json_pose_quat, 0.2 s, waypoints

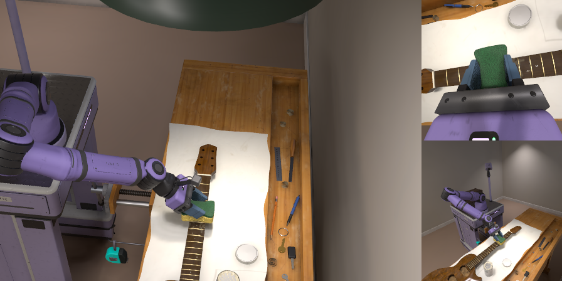R 802 -322 94, 76 0 -64, -1 -100 0, 46. Camera 896 -1431 1484, -4 71 -71, 99 10 3
{"arm": {"position": [0.802, -0.322, 0.094], "rotation": [0.001, 0.907, -0.003, 0.422], "gripper": 0.046}}

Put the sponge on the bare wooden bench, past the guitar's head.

{"arm": {"position": [0.801, -0.357, 0.093], "rotation": [-0.002, 0.907, -0.002, 0.422], "gripper": 0.044}}
